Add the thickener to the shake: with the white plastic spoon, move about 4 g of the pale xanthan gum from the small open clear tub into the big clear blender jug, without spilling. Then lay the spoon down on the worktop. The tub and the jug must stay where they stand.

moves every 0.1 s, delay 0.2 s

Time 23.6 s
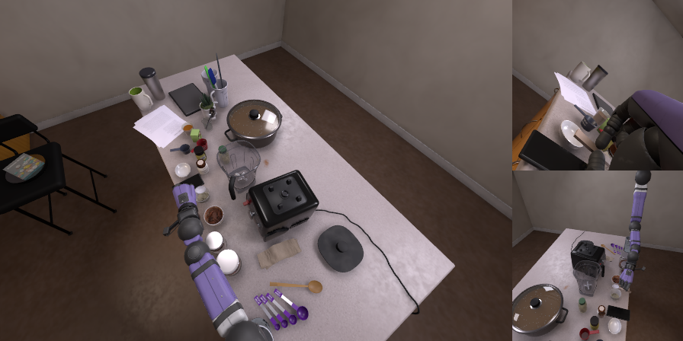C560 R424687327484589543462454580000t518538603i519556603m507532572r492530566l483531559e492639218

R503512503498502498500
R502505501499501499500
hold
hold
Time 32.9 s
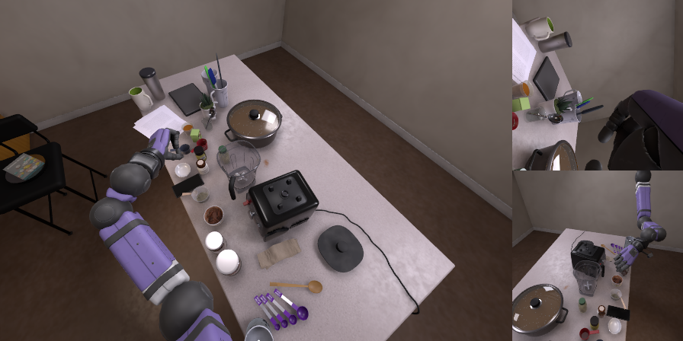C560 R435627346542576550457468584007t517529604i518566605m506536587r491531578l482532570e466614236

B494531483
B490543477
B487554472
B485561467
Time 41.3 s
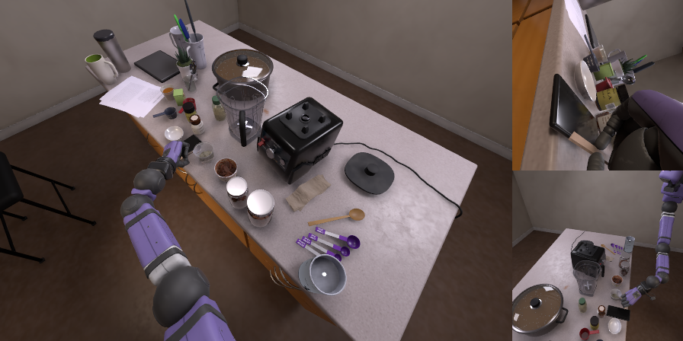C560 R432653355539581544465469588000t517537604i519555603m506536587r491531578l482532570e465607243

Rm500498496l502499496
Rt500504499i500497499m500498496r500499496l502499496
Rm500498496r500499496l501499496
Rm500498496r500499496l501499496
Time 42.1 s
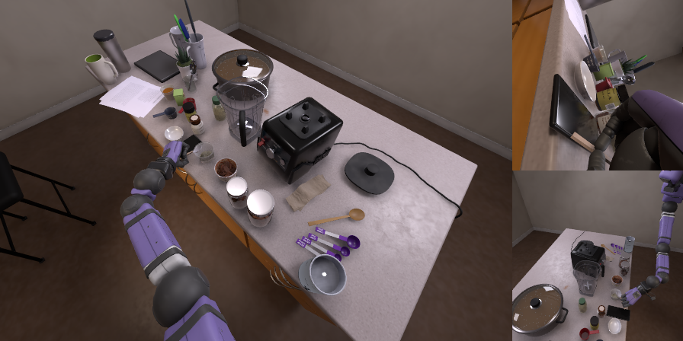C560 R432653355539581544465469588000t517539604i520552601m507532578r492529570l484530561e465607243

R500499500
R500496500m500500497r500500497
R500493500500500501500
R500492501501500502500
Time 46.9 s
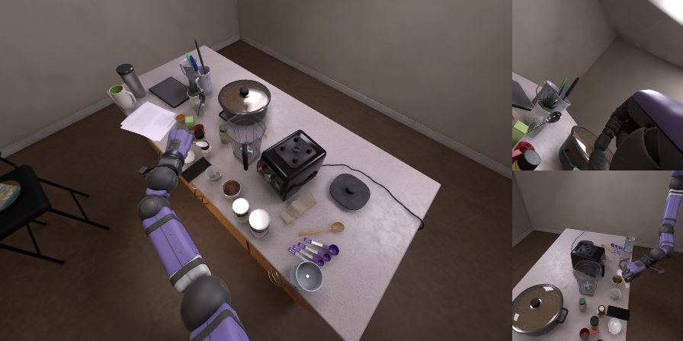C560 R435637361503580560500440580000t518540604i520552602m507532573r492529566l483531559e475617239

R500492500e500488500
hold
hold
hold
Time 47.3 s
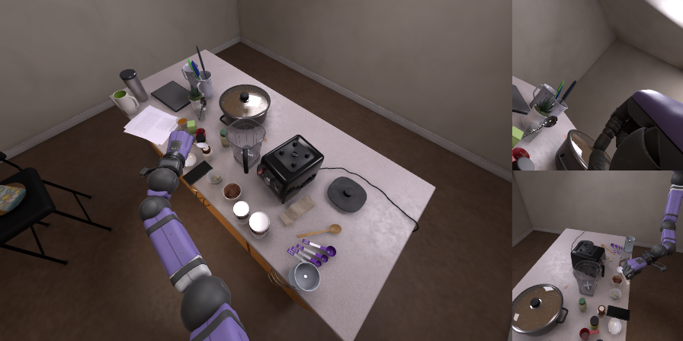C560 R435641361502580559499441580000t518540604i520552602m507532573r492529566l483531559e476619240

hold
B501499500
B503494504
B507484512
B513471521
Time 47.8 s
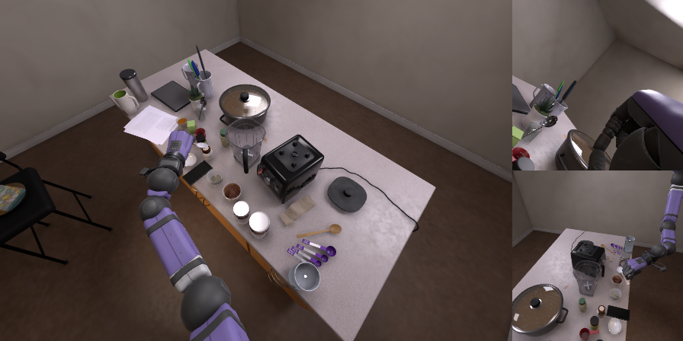C559 R431636361503580559500440580000t518540604i520552602m507532573r492529566l483531559e472614239

B519459529
B522449536
R500500500500500501500 B524442541
B524438543
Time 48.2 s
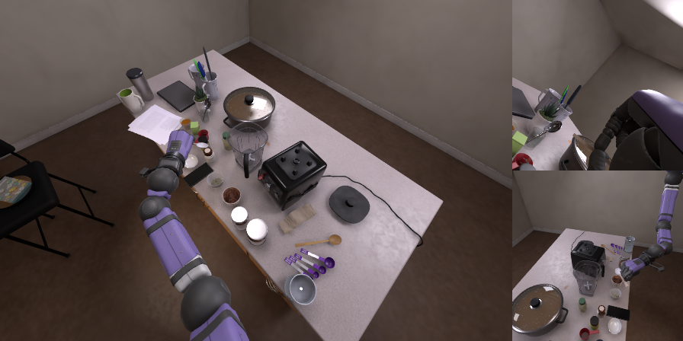C559 R433637365502580560499440580000t518540604i520552602m507532573r492529566l483531559e475616244

B521437543
B518439541
B515446537
B511455530
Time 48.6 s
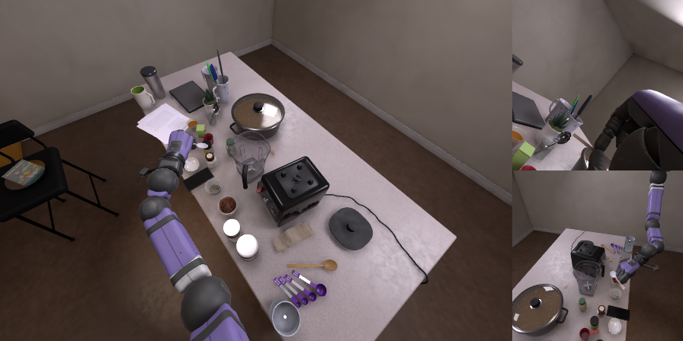C560 R435641363501580560499440580000t518540604i520552602m507532573r492529566l483531559e478620242

B507467523
B504480514
hold
hold
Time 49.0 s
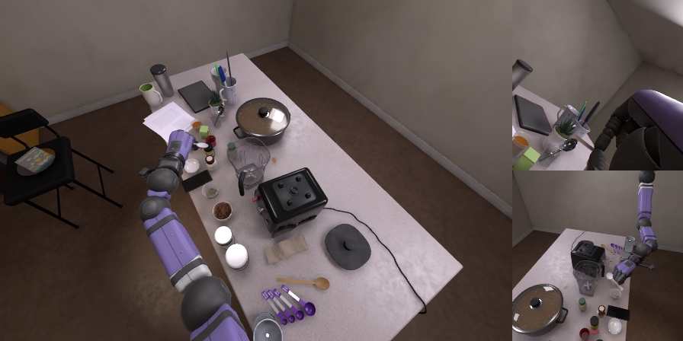C559 R434639362502580560501440580000t518540604i520552602m507532573r492529566l483531559e474618240

hold
hold
hold
R507502499501499501500
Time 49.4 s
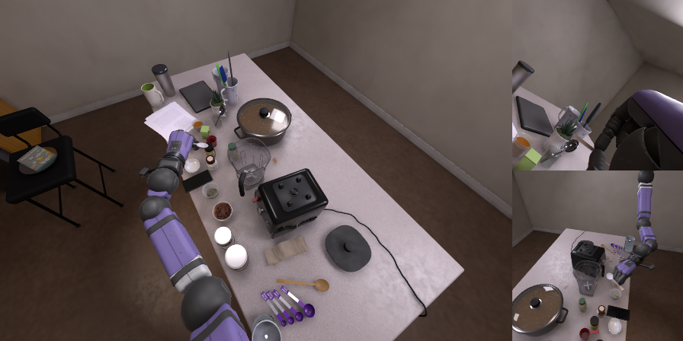C560 R426645362502580560500440580000t518540604i520552602m507532573r492529566l483531559e467623241

R516505499
R532509497502499503500
R542508496503498504500
R552509492503497504500
R552505490504497504500
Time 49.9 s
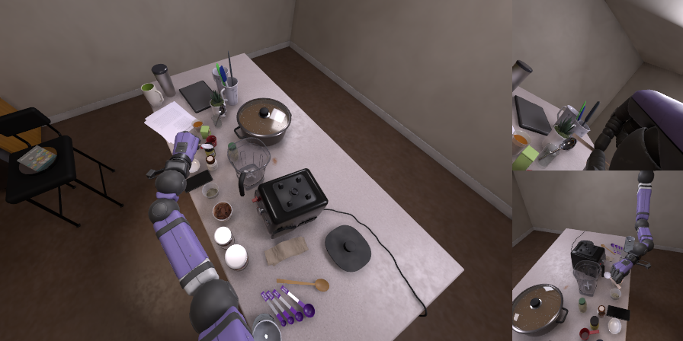C560 R442644360498579561500439579000t518540604i520552602m507532573r492529566l483531559e485629235

R553502488504498504500
R553501485504499503500
R552498483504500502500
R550497481504500502500
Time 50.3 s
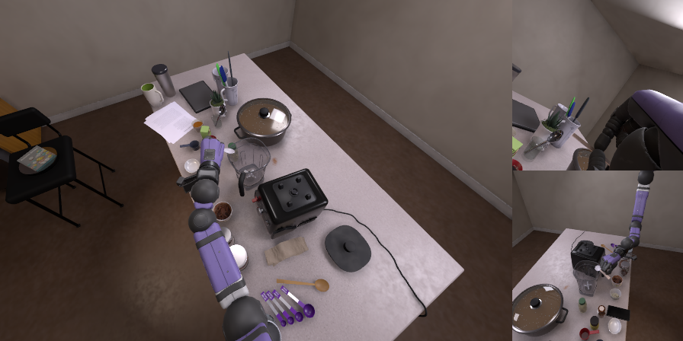C559 R462645353493576565502435576000t518540604i520552602m507532573r492529566l483531559e497639222

R549496479504500501500
R549495477503500501500
R548494474503500500500
R547493473503501500500
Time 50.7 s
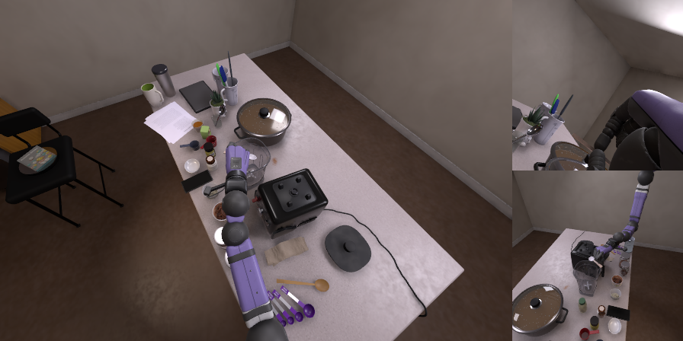C560 R476647349491572569503431572000t518540604i520552602m507532573r492529566l483531559e503649215

R545495471
R543495470501501499500
R542495467501502498500
R541496465500502498500
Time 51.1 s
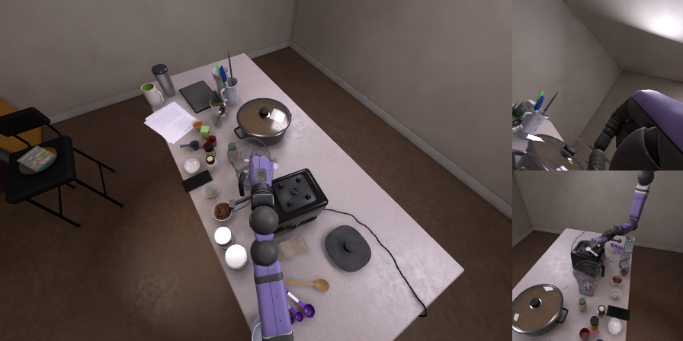C560 R492645340491570571503429570000t518540604i520552602m507532573r492529566l483531559e508652205

R540498464499502498500
R539500463498502498500
R536503461497503497500
R534507460496503497500
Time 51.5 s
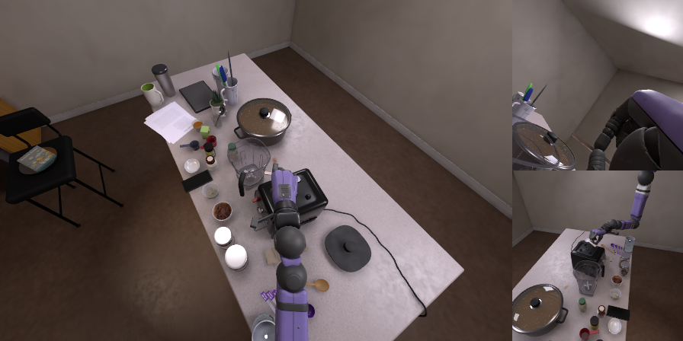C560 R511643324495570571503429570000t518540604i520552602m507532573r492529566l483531559e511654189

R531512460494503497500
R529517460492503497500
R525523461490503498500
R522528463489503498500
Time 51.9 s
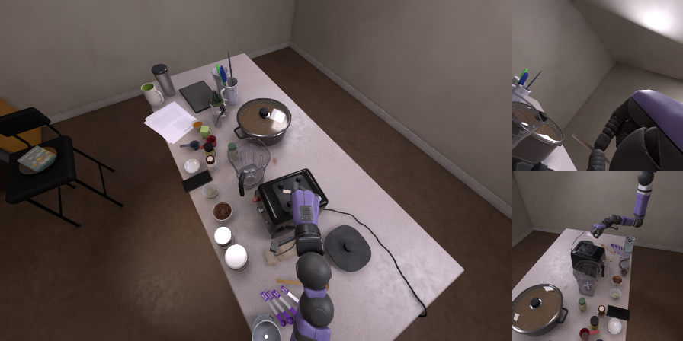C560 R525647308501575566503434575000t518540604i520552602m507532573r492529566l483531559e506653177

R519533465488503499500
R515536466487502500500
R511539468486501501500
R507541470486501502500
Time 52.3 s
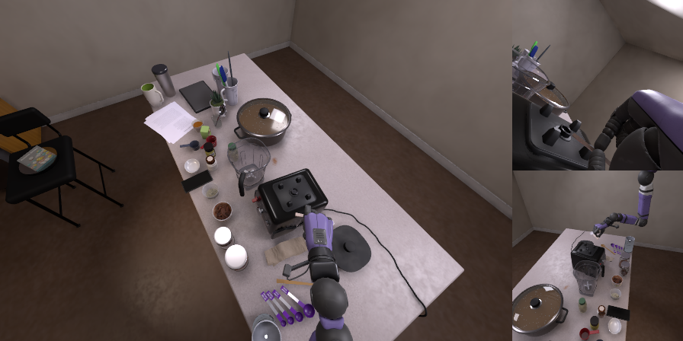C560 R534659292505584554505446584000t518540604i520552602m507532573r492529566l483531559e499652171

R503544471485500503500
R501544472485499503500
R498544473486498504500
R494544473486497505500
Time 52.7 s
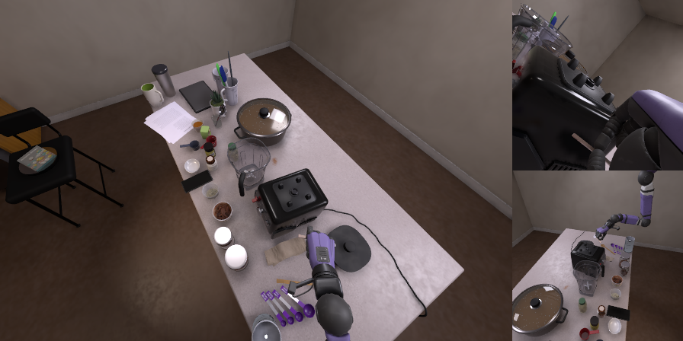C560 R536676279503593536507464593000t518540604i520552602m507532573r492529566l483531559e494651171

R492544475487497505500
R492542478488497504500
R492540484491498504500
R494536490494498503500
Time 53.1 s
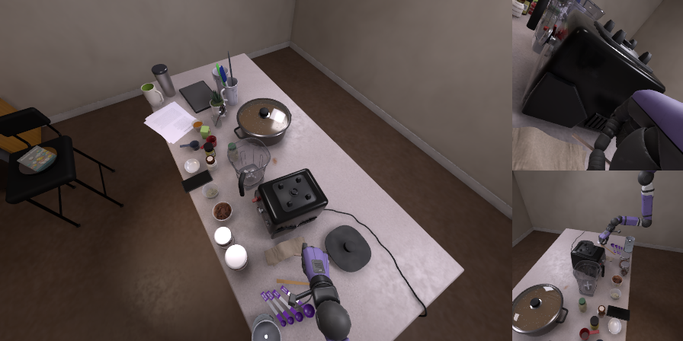C560 R533694268496598519505481598000t518540604i520552602m507532573r492529566l483531559e491651172

R497531495
R499526498
R500519500
R500513500
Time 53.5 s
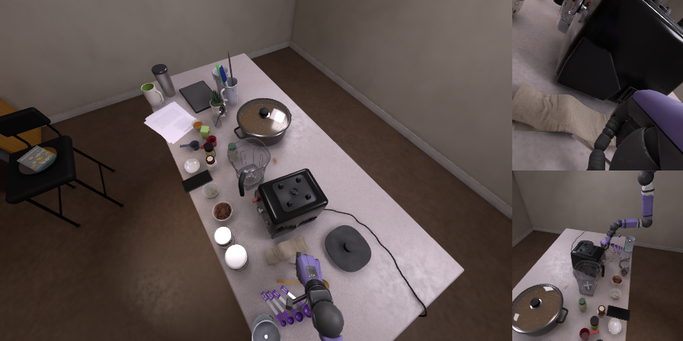C560 R531708264492599512503489599000t518540604i520552602m507532573r492529566l483531559e491651171

R501507500
R500504500
R500502501
hold
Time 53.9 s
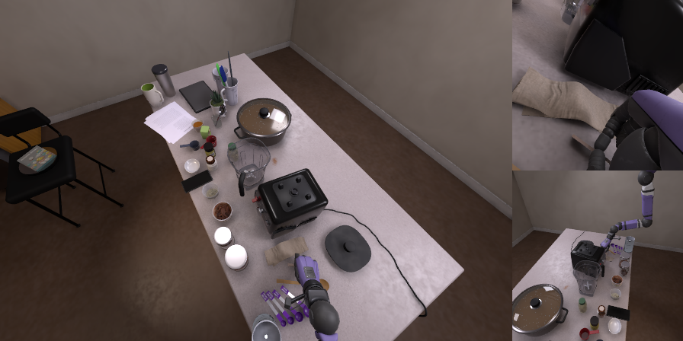C560 R531714264492599511503489599000t518540604i520552602m507532573r492529566l483531559e491651171

hold
hold
Rt500503498i500499500r500500499
Rt500499500i500500499r500500501l500500501
Rt500498500i500501500r499500500l500500499
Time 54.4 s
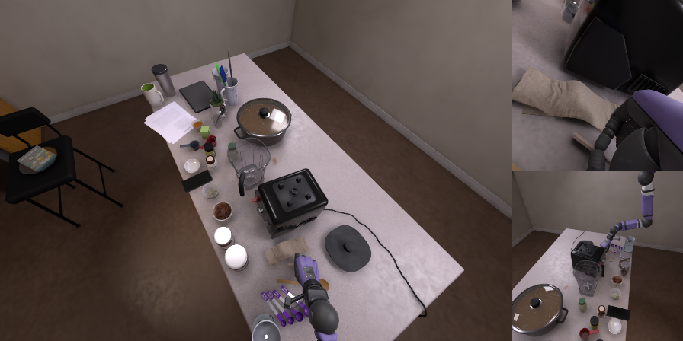C560 R531714264492599512503489599000t518540604i520552602m507532573r492529566l483531559e491651171

Rt500497500i499504501m500500501r500500501l500500501
Rt500490500i498513503m500501503r500500503l500500506
Rt500490501i498513503m500500507l500501505
Rt500493501m500502509r499500503l500501508
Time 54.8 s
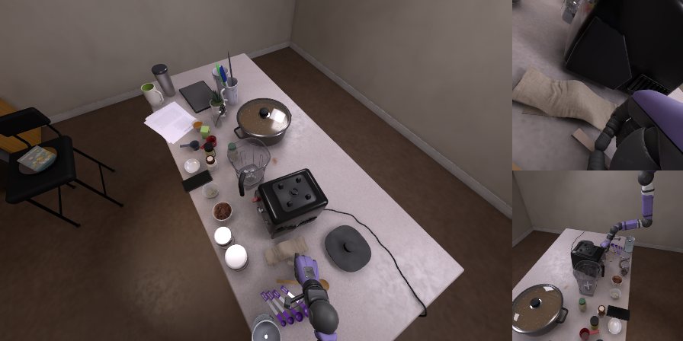C560 R531714264492599511503489599000t518538604i520553602m507532573r492529567l483531558e491651171

Rt500498500m500502506r499501503l500501505
Rm500503506r499501503l500500503
Rm500501503r500501503l500501502
Rm499501503r500501503l500501502
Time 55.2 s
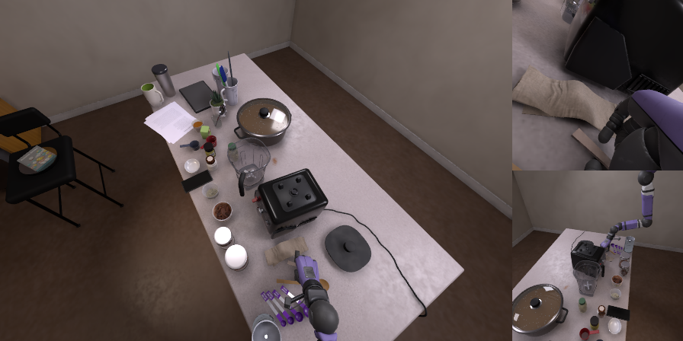C560 R531714264492599512503489599006t518529604i518566605m507535583r492530573l482532566e491651171

Rm499501502r500501503l500501502
Rr500501503
Rl500500503
hold
R500500500500501500500
R500500500499503499500m500500501
R500500501498506498500
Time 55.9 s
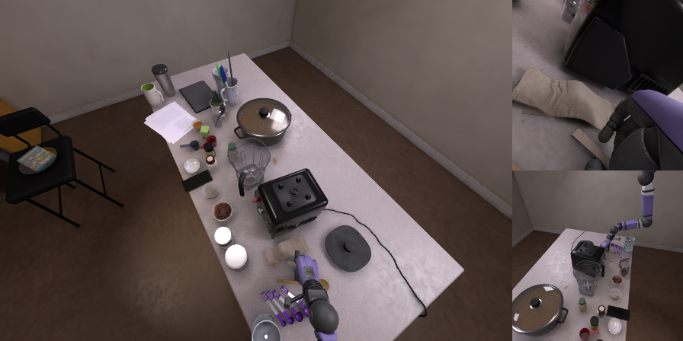C560 R531714264492599512504489599007t518529604i518566605m506536586r492532578l482532570e491651171

R500500502498509498500
R500500503498511498500
R500500502498513497500
R500501502497513497500
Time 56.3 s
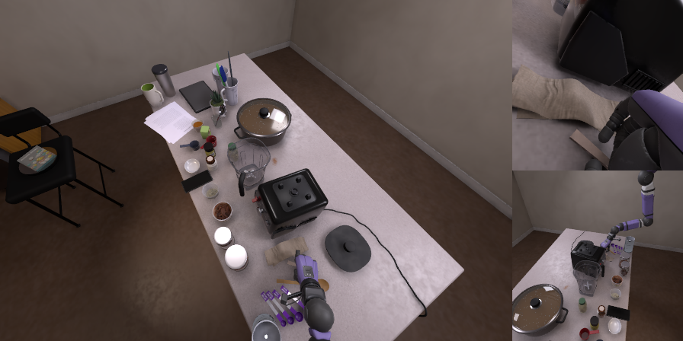C560 R532714265496599509515491599007t518529604i518566605m506536587r492532578l482532570e492650165

R500501502497512497500
R501500503498511498500
R500500501498508498500
R500500500499505499500
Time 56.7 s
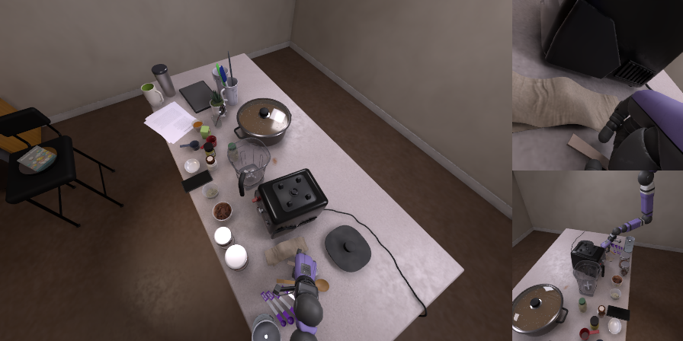C559 R538710261500600506531494595007t518529604i518566605m506536587r492532578l482532570e505645153

hold
R500500500500501499500
hold
hold
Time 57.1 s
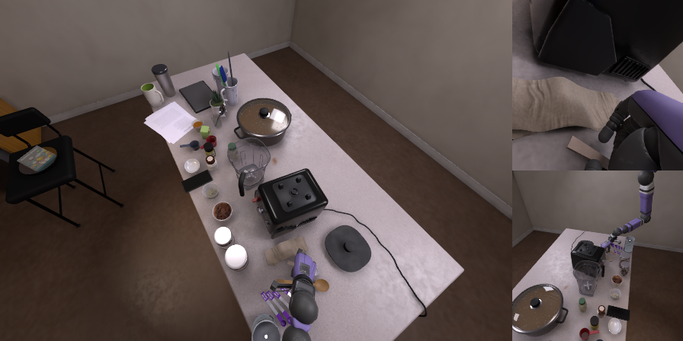C560 R532714265502600505535495593007t518529604i518566605m506536587r492532578l482532570e503649157

hold
R501501500
R501502499
R501503499
R501503499
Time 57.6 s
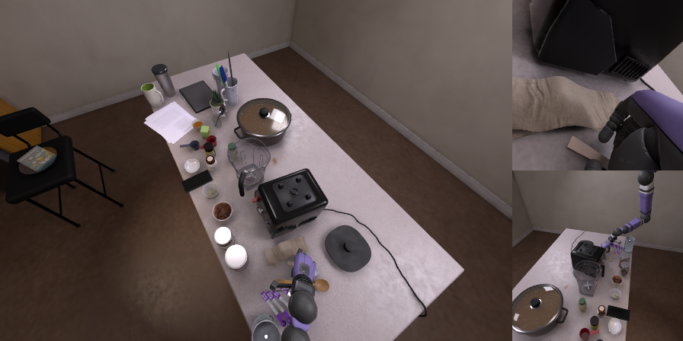C560 R532715265502600505535495593007t518529604i518566605m506536587r492532578l482532570e503649157

R500503500
R500503500
R500503500
hold
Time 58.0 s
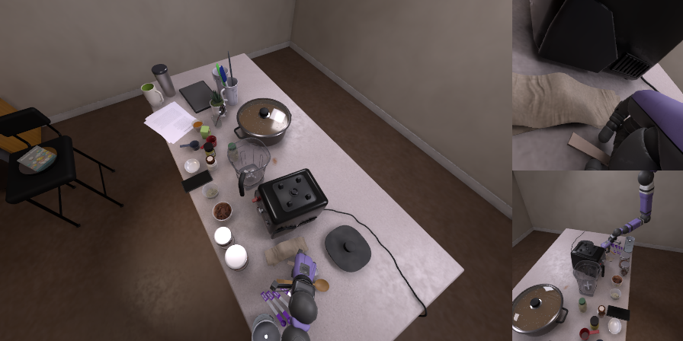C560 R532716265502600505535494593007t518529604i518566605m506536587r492532578l482532570e503649157

hold
Rt500500501
hold
Ri500500501
hold
Rt500505501i501496500
Ri501495499
R500502499i500495499
R500501499i500495499
Ri500495499
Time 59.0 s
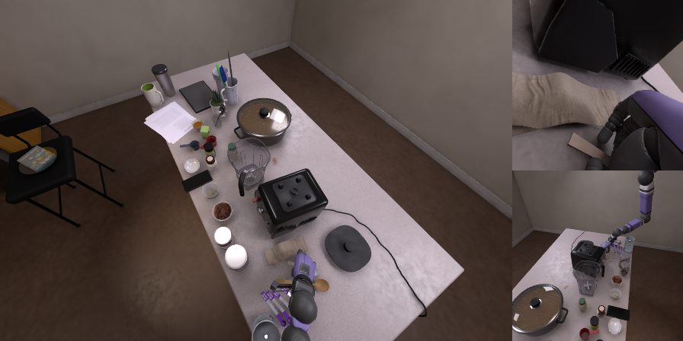C560 R532716265502600505535494593001t517533604i519562605m506536587r492532578l482532570e503649158

Rt500502500
Rt500503500i501496499
Rt500499500i500499500
Rt500502498i500497498m500500498r500499497l501500498
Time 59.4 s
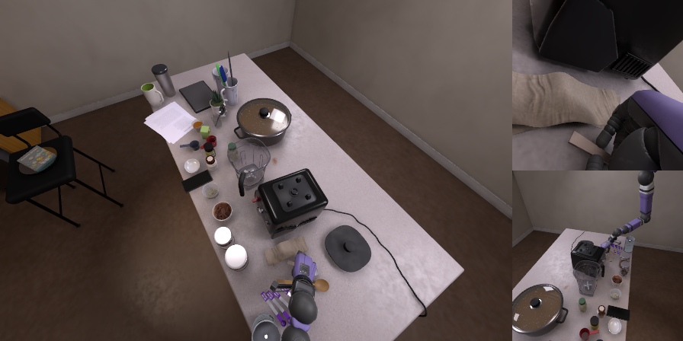C560 R541712264502600505535495594000t518535604i519557604m506536587r492532578l482532570e512646156

Rm501498496r500499496l502499496
Rt501504499i501496498m501498496r500499496
Rt500503499m500498496r500499496l501499496
Rm500498496r500499496l501499496
Rm500498496r500499496
Rm500499496r500499496l501500496
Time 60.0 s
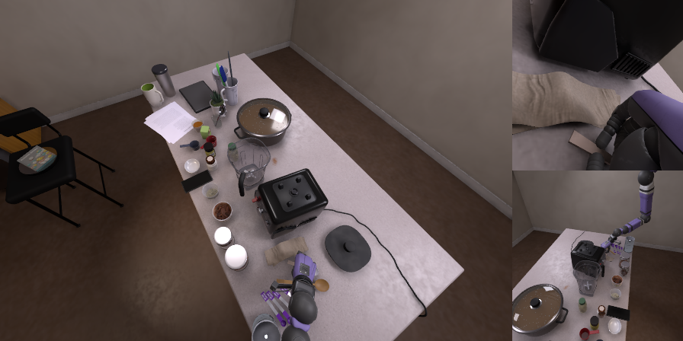C560 R532716265502600505535494593000t518536604i519557603m507534582r492530574l483531565e503649157

R500500500m500499496r500499496
R500499500
R499498500m500500497r500500496l500500498
R499495500
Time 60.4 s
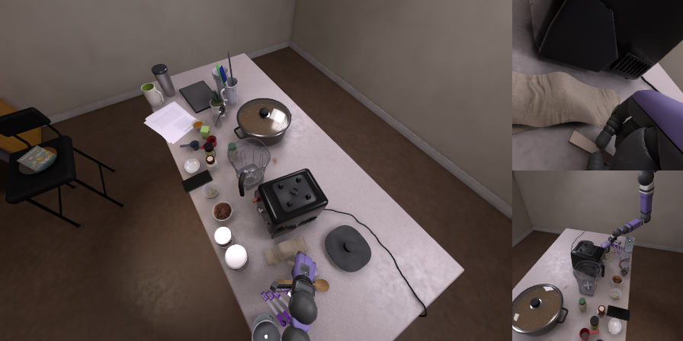C560 R532716265502600505535494593000t518537604i519557603m507532577r492529569l483531561e503649157

R500491500t500502499i500495498m500500498r500500497
R500485500m500500498r500500497
R501479501t500502500i501495497
R502472503501500500500
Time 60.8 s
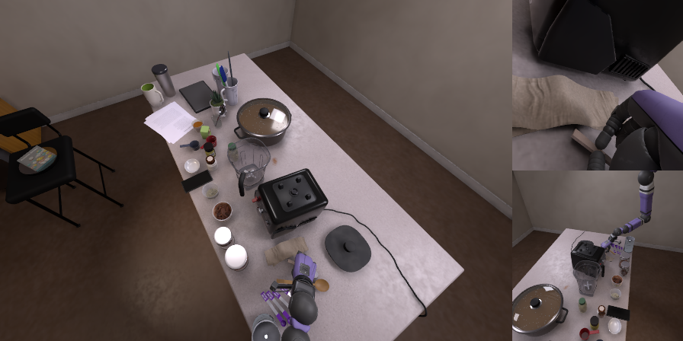C560 R541710264502600505535494594000t518538603i519556604m507532574r492529567l483531559e512645155

R504467508503500499500
R506464513506501498500
R509462519508501497500
R511460524510500496500
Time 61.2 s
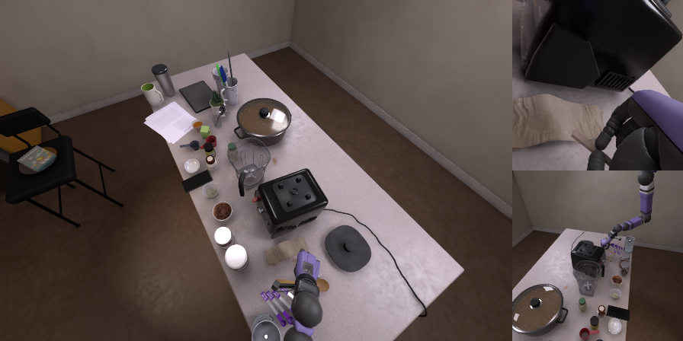C559 R539699261503600507536493593000t518538603i519556604m507532573r492529566l483531558e508644152

R512459527511500495500
R510457528512499495500
R507457527512498495500
R504457526512497495500
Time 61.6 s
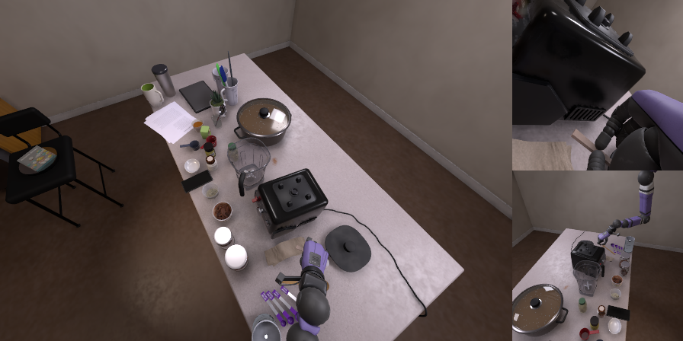C560 R538685277509597522535477591000t518538603i519556604m507532573r492529566l483531558e504650162

R499458526512496494500
R494458527512495494500
R488460527511494495500
R484461527510493495500
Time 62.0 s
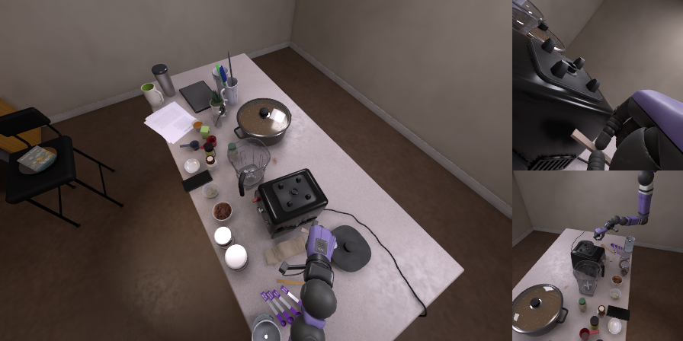C560 R539667289515591538528459587000t518538603i519556604m507532573r492529566l483531558e506652167

R478465527509491495500
R472470527509490495500
R466475527508489496500
R461479525506489497500
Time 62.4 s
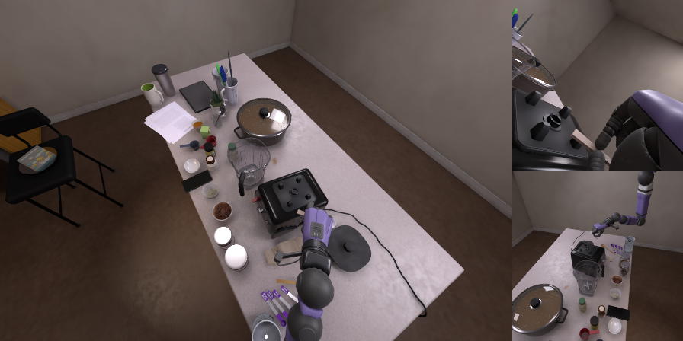C560 R533653299516585550517448583000t518538603i519556604m507532573r492529566l483531558e508653173

R458484524504488497500
R456490523504488497500
R454494521503488498500
R452498519502488499500
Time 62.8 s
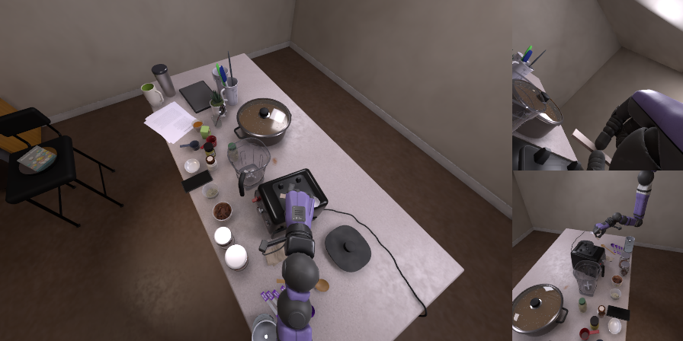C560 R516644311511579560500439580000t518538603i519556604m507532573r492529566l483531558e510654183

R452501517501489499500
R452504516500489499500
R451507514500489499500t500501500i501494496
R451509513499490499500
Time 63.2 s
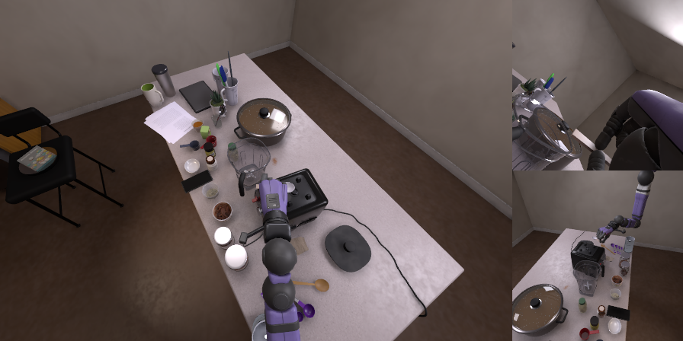C560 R496643318503577563486438577000t518538603i519556604m507532573r492529566l483531558e510654191

R451512511499490499500
R451513510498490500500
R452516508498491500500
R452518507497492500500
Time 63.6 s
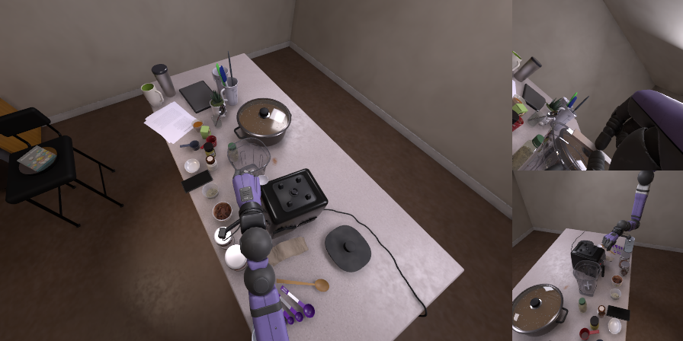C560 R476647323495578562474439575000t518538603i519556604m507532573r492529566l483531558e507653198

R453520506497492500500
R454521506497493500500
R454524506496494500500
R455526505496494500500
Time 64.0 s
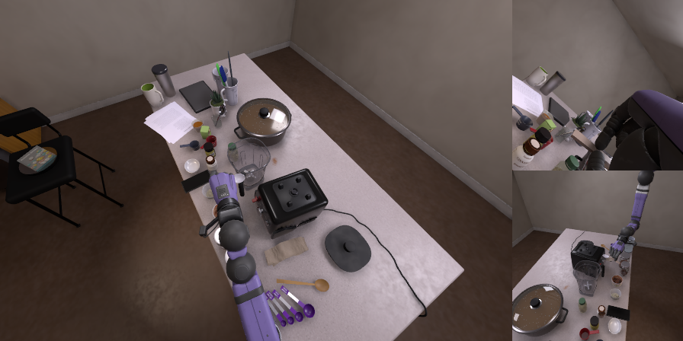C560 R456655326489581558465442574000t518538603i519556604m507532573r492529566l483531558e503652204

R457528505495495500500
R460532504495496500500
R463534506495498500500
R467538507494499500500
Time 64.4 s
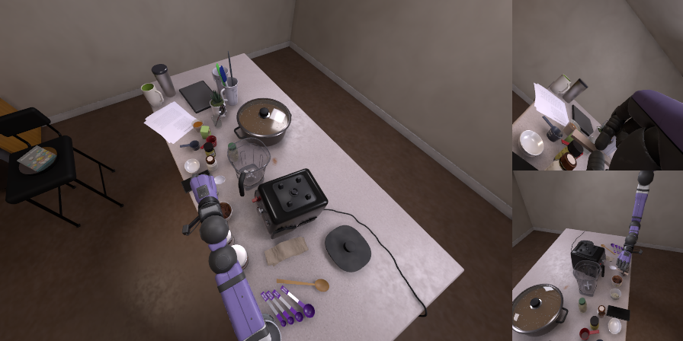C560 R438666328485584552460447574000t518538603i519556604m507532573r492529566l483531558e497650211

R472540509494501499500
R480543511494503499500
R489542512495505499500
R496538514496507500500
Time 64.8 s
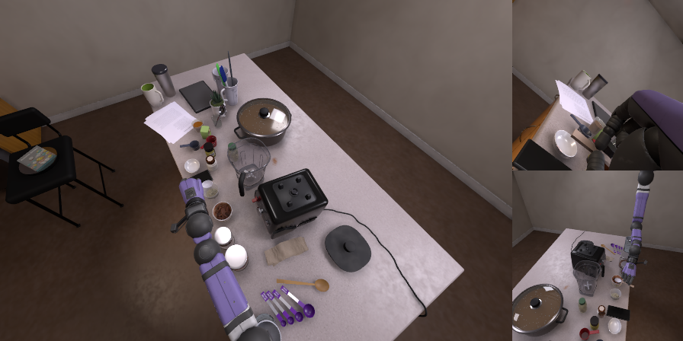C559 R432678327486588545460453579000t518538603i519556604m507532573r492529566l483531558e495642214

R501531512496506500500
R503521508497505499500
R504511505499503499500
hold
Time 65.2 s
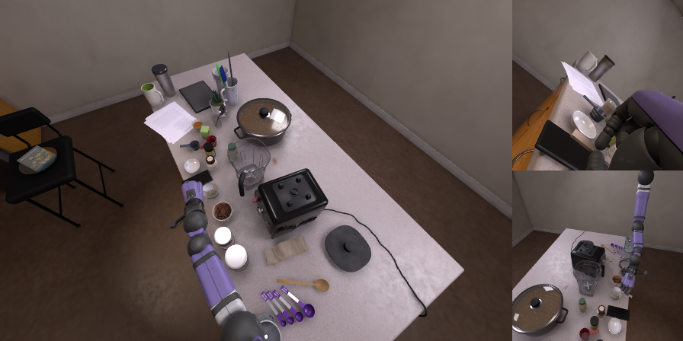C560 R424697336489591541466458584000t518538603i519556604m507532573r492529566l483531558e484642225

R501501501
hold
hold
R499495500496500507500
R499491500493500513500
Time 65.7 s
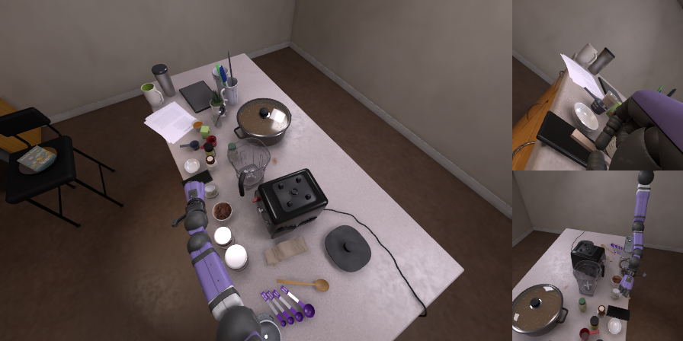C560 R425699337491591541467459585000t518538603i519556604m507532573r492529566l483531558e483641226

R501489502492500516500
R500490502492500516500
R500490503492501517500
R501491502492501517500
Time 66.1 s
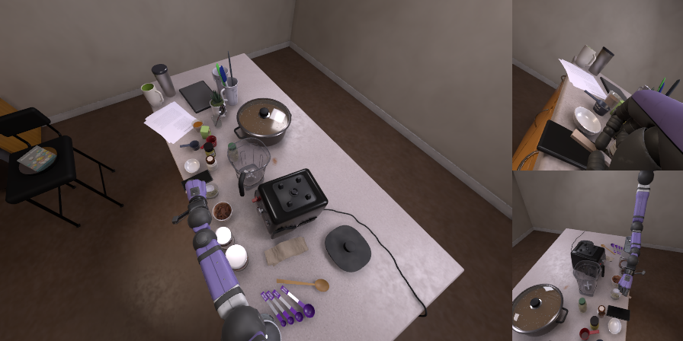C560 R424695336475591533474461588000t518538603i519556604m507532573r492529566l483531558e487642227

R502492502492501516500
R503493503492501516500
R502493504492501517500
R504494503493502517500
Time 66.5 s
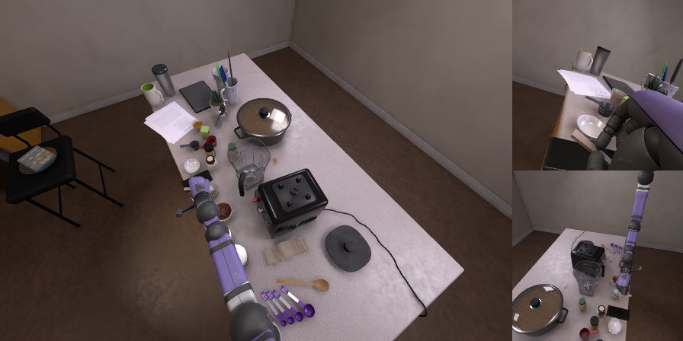C560 R423692337455586523484467593000t518538603i519556604m507532573r492529566l483531558e491642229

R504494504493502517500
R505496504492502518500
R505496506492503519500
R506498504492503519500
